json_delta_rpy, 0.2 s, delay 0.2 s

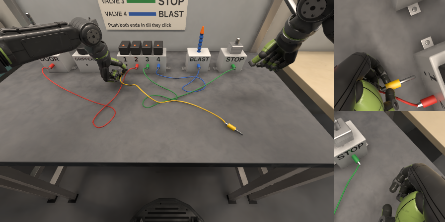R 525 -299 130, 14 44 -88, 45 -83 -34, 12, tips 17 27 107, 18 67 108, 7 43 74, -10 40 66, -22 39 59. L 617 183 37, 34 -66 -67, 1 -71 71, 2, tips 18 -35 105, 18 -59 107, 7 -45 62, -10 -43 55, -22 -42 51. Base. Head 0 49. Camera 101 -1 392, 65 0 -76, 0 -100 0

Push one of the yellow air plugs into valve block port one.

{"right": {"position": {"x": 0.0, "y": -0.3, "z": -0.1}}, "left": {"position": {"x": 4.3, "y": -0.3, "z": -0.2}, "grip": 0.00}}
